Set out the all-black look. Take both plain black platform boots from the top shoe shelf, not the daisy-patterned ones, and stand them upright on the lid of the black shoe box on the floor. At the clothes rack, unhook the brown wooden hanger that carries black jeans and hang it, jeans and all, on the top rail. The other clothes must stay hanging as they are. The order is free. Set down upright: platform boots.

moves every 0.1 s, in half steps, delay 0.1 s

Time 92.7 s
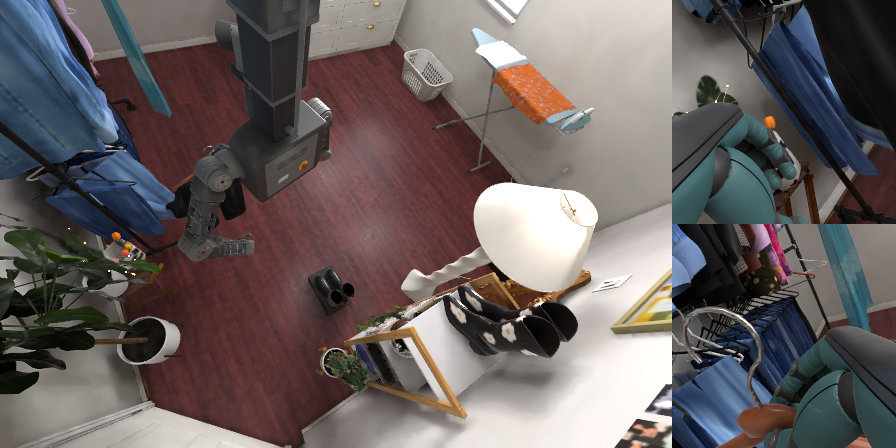C563 R394805469426548453444494583013t514531624i523560626m506558625r490543556e529800499 L394888390448585510583553484032t515477624i524429625m506429626r490460566e403786349

L502500500 B500499498
R502498502500498500500 L504500500
hold
R498496500
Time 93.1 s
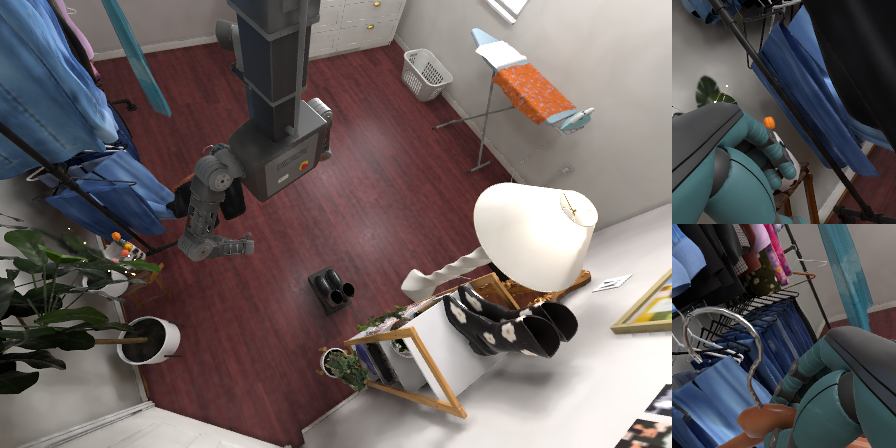C563 R394805470426548453444494582013t514531624i523560626m506558625r490543556e529800499 L395888390448585510583553483032t515477624i524429625m506429626r490460566e403786349

R500496498
hold
hold
hold
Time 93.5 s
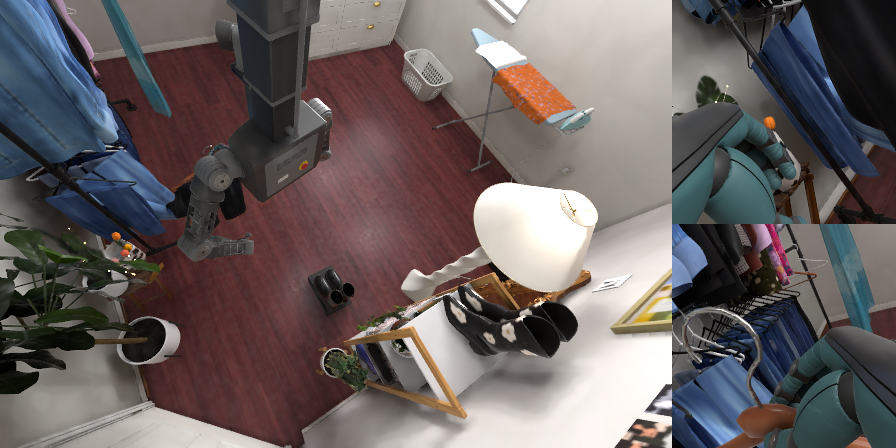C563 R394805470426548453443494582013t514531624i523560626m506558625r490543556e529800499 L394888390448585510583553483032t515477624i524429625m506429626r490460566e403786349

hold
hold
hold
hold
R502496504 L491498505496506502500t500502500i500498500m500498500
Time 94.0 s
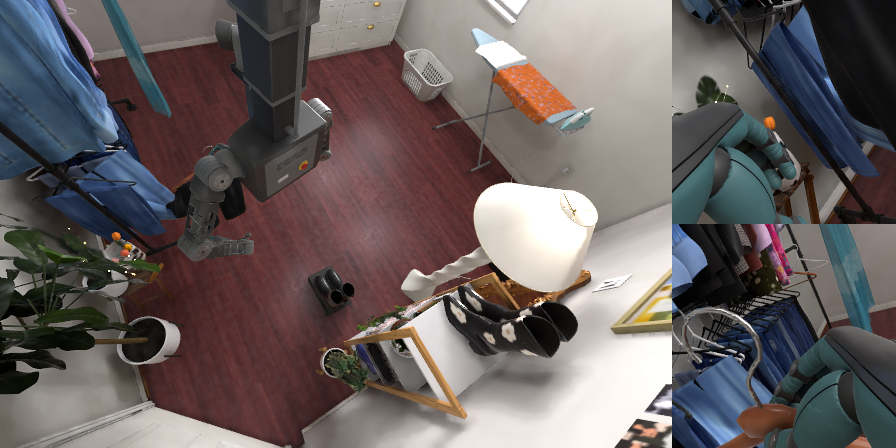C563 R394805470426548453443494582013t514531624i523560626m506558625r490543556e529800499 L394888390448585510583553483032t515477624i524429625m506429626r490460566e403786349

R507496505 L481498510493514505500t500505500i500496500m500496500
R509494509500502500500 L470496518487522510500i500496500
R511492511 L462496520485528512500t500505500i500495500m500495500
R513492513500502500500 L460494521483532512500t500504500
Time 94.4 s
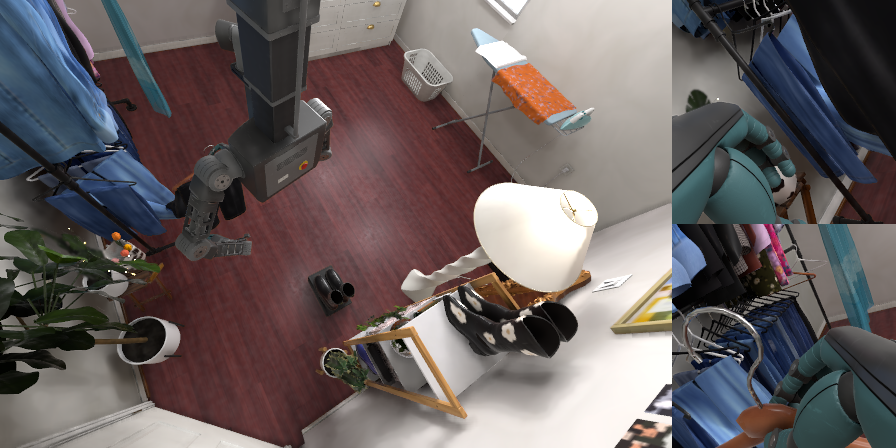C563 R395805470426548453444494582013t514531624i523560626m506558625r490543556e530800499 L391887392446583511579555473039t515480624i524426625m506426626r490460566e401785350

R513492513498504500500 L460494521481532512500t500505500i500495500m500495499
R513494513 L460494523483532512500
R513492513m499485491 L462496520483532512500t501505500i500495500m500495500
R513492513500502502500 L462496520483530512500
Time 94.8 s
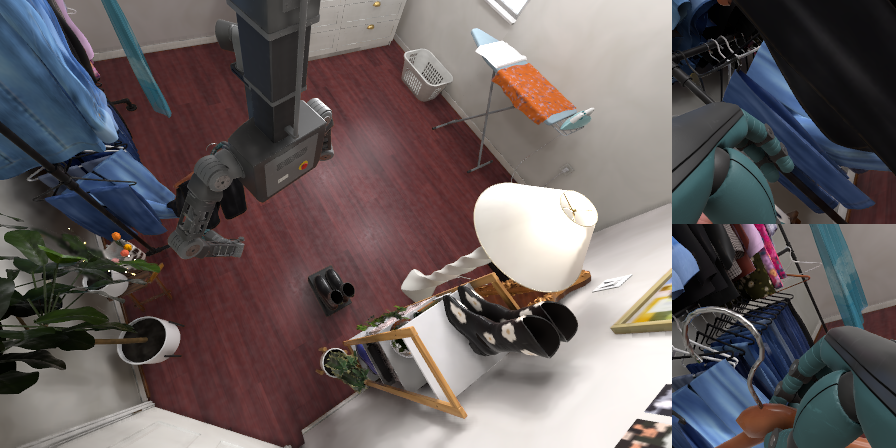C563 R397804473425547454445494584013t514531624i523560626m506558625r490543556e533799500 L382886397441580513565556449050t514485624i524421625m506421625r490460566e394783350

R512492513500504502500 L464496520483530512500t500505500i500496500m500495500
R513494513 L464496520483532512500i500497500m500497500
R513492513500502500500 L464494518483532512500t500505500i500496500m500496500
R513492513500502500500 L462494518483530512500t500503500m500497500
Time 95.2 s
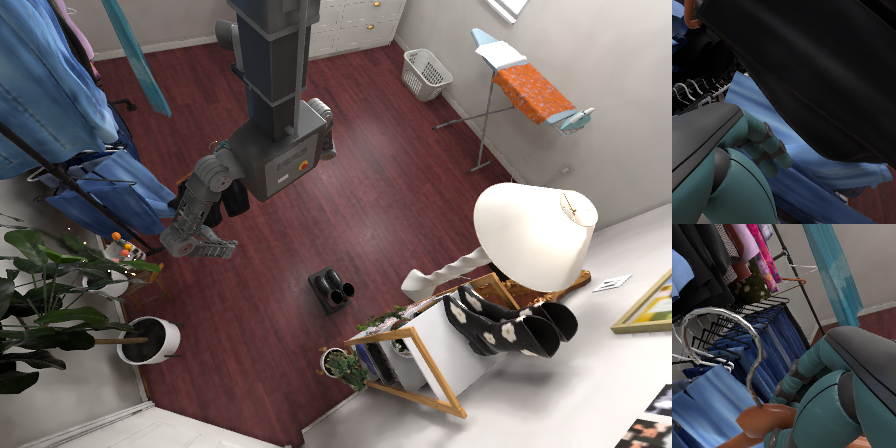C563 R400803475424547455447494584013t515531624i523559626m507559625r490543556e536798500 L374885401437576517546554429060t515491624i524416625m506416625r490460566e388779351

R513494513498504500500 L464496520483530512500t500504500i500495500m500495500
R513494513 L464496520481532512500t500503500
R513492513e511494511 L464496518481532512500t500505500i500495500m500495500
R512492513500502500500e511494511 L462494520483532512500m500497500
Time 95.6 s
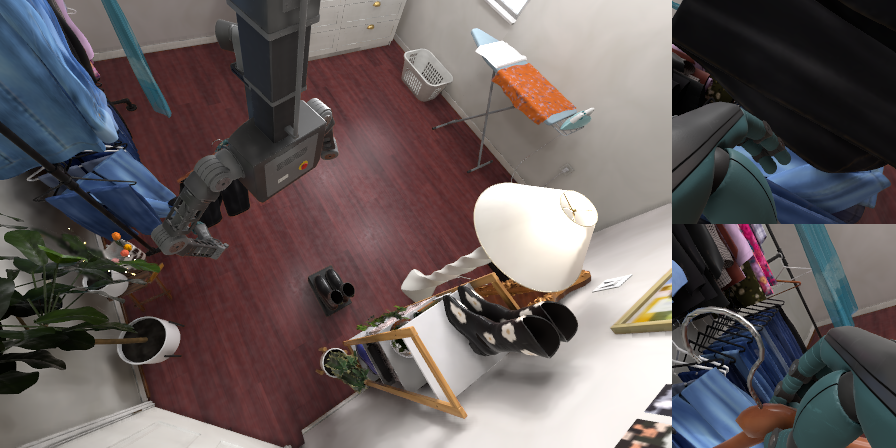C563 R402802478423546456448495585013t515531624i523559626m507559625r490543556e539797501 L367884405435573521526548416068t515494624i524412625m506411625r490460566e382775352

R513492513500504500500e513494507 L462494520483530510500t500505500i500496500m500496500
R513492513 L462494520483530510500i500497500
R513494513500502500500 L462494520483532512500t500505500i500495500m500495500
R513494513500502500500 L460496521483532512500
